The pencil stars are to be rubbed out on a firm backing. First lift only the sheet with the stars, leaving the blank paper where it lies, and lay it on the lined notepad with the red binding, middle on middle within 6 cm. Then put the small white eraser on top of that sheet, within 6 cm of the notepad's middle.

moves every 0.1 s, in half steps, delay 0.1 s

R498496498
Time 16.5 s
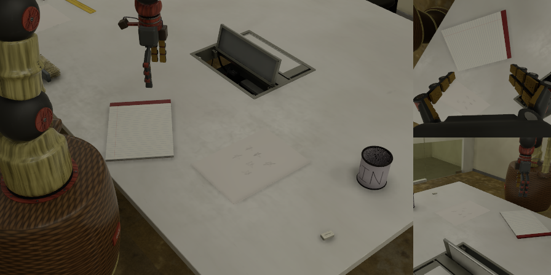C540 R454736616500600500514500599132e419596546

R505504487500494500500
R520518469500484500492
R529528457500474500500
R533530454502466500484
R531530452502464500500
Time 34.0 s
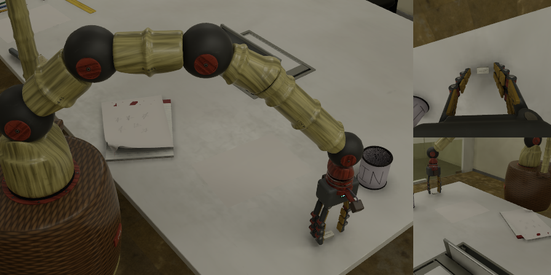C540 R574782498500600500409500459061e492645497

hold
hold
R498496498500500500467
R498496498
hold
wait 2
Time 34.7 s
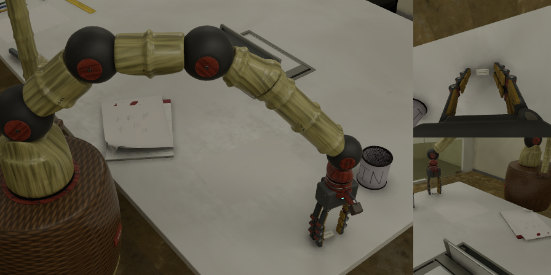C540 R574784498500600500409500458059e493646497

hold
hold
hold
hold
hold
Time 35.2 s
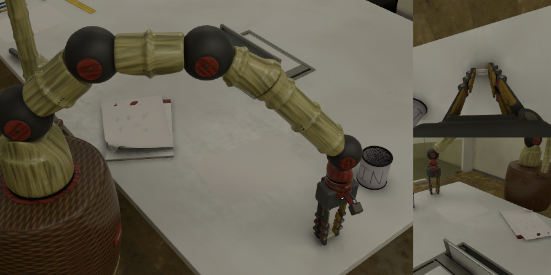C540 R574783498500600500409500458032e493646497

R498494498500500500490
R498474498500500500490
R496452501500500500490
R495436503
R491438504
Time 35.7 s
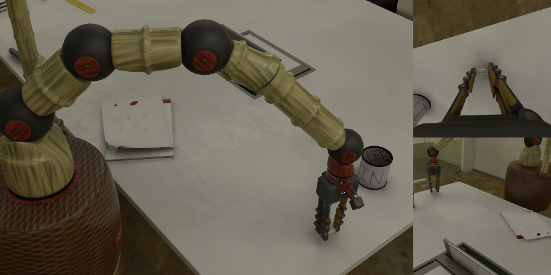C540 R574777498500600500409500458032e491643497

R494458501
hold
hold
hold
hold
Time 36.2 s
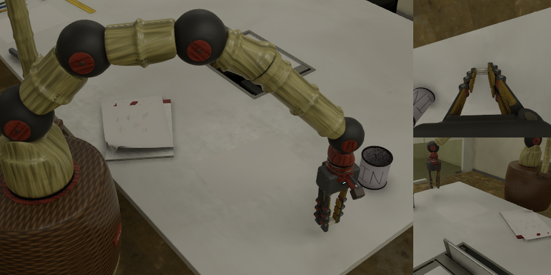C540 R573771498500600500409500458030e489638497

hold
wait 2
R498496498
hold
hold
R487472505
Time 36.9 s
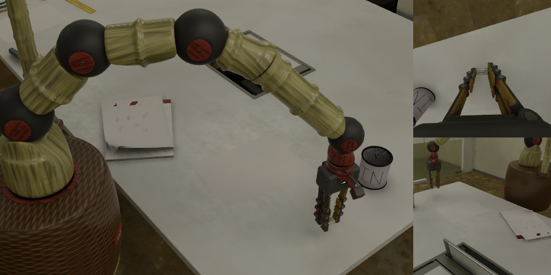C540 R573771498500600500409500458030e489637497

R478450513
R467432526
R453432537
R441438550
R429452560
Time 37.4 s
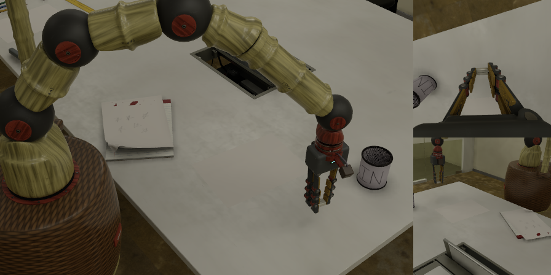C540 R565757505501600500409501459030e482626500

R418474567
R415486570
R413496572
R415496572
R415498570
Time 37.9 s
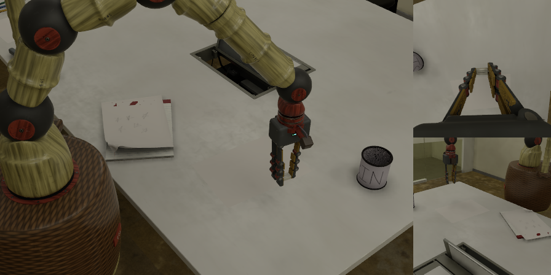C540 R545753522501600499409501458030e468613509

R415498570
R413498570
R413498570
R415498572
R415498572
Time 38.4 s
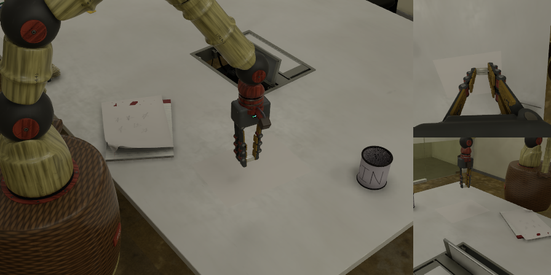C540 R520753543501600499409500458030e456606518

R415498572
R415498570
R415498572
R415498572
R415498572
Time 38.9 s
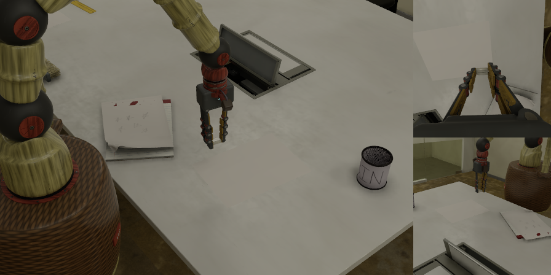C540 R498754563501600500409500459030e445602528

R415498572
R415498572e463504535
R415498572
R415500570
R415498572
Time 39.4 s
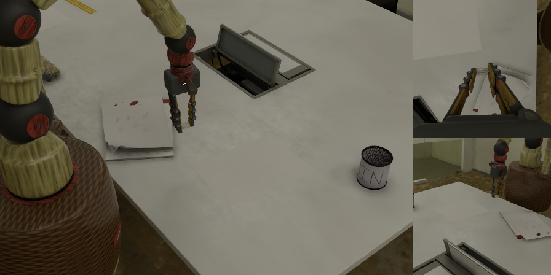C540 R478754580501600500409500459030e433601536

R416498574
R416498574
R416502574
R417510571
R422528566
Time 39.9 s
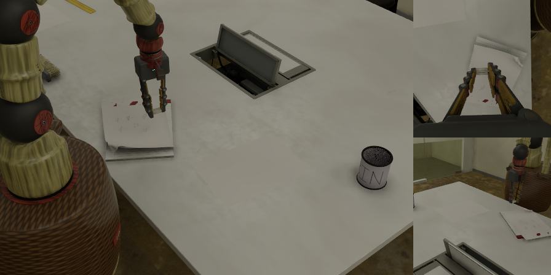C540 R453755601501600500409501459030e423602546

R431548560
R448568544
R466576530
R481572514502500500500
R491560506
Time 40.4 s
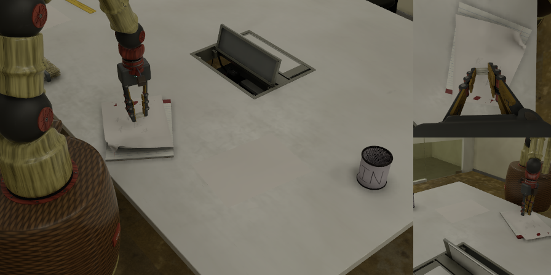C540 R439772614500600500409500458030e419612561

R495544503
R496530501
R498514500
hold
hold
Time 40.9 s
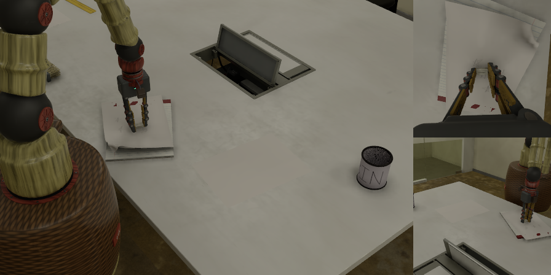C540 R438781615500600500409500458030e420620567

hold
hold
hold
R500496500
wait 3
R498498498500500500519
hold
hold
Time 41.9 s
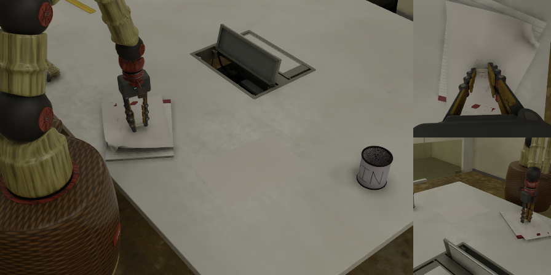C540 R438781615500600500409500458030e420620567

hold
hold
hold
hold
hold
